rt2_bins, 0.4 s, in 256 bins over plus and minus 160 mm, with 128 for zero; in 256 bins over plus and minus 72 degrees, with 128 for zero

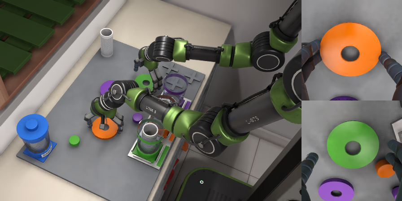R 535 -166 852, 0 0 -100, -91 42 0, 114, tips 0 -66 145, 12 65 146, -12 65 146. L 582 104 829, 0 0 -100, 94 34 0, 91, tips 0 53 146, 12 -55 147, -12 -55 147. Base. Camera 233 692 1918, 18 -57 -80, -91 -41 9

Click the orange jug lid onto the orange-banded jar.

0 128 128 128 128 128 128 25 128 128 128 128 128 128 128 128 128 113 119 177 128 128 124 102 128 127 128 128 129 128 128 128 128 128 128 128
